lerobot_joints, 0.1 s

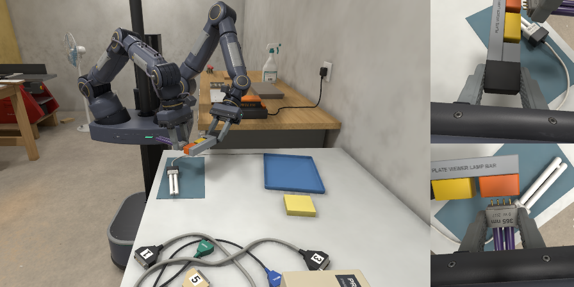R joints -60 73 -32 50 22 67 161, 477 253 121, 7 16 -98, 83 -55 -3, 36. L joints 75 12 31 119 47 38 59, 404 363 121, 61 -41 -67, -56 -83 0, 39. Torso joints 474. Camera 1281 384 479, -91 -2 -40, -2 100 1
{"right_j1.pos": -59.8, "right_j2.pos": 72.5, "right_j3.pos": -32.1, "right_j4.pos": 50.4, "right_j5.pos": 22.0, "right_j6.pos": 67.0, "right_j7.pos": 160.8, "right_grip.pos": 33, "left_j1.pos": 74.9, "left_j2.pos": 12.4, "left_j3.pos": 31.3, "left_j4.pos": 119.3, "left_j5.pos": 46.6, "left_j6.pos": 38.3, "left_j7.pos": 58.8, "left_grip.pos": 36, "t1.pos": 473.6}

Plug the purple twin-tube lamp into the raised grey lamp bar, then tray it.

{"right_j1.pos": -60.2, "right_j2.pos": 72.7, "right_j3.pos": -32.6, "right_j4.pos": 50.4, "right_j5.pos": 21.7, "right_j6.pos": 66.3, "right_j7.pos": 161.5, "right_grip.pos": 24, "left_j1.pos": 75.0, "left_j2.pos": 12.4, "left_j3.pos": 31.4, "left_j4.pos": 119.3, "left_j5.pos": 46.8, "left_j6.pos": 38.4, "left_j7.pos": 58.6, "left_grip.pos": 0, "t1.pos": 473.7}
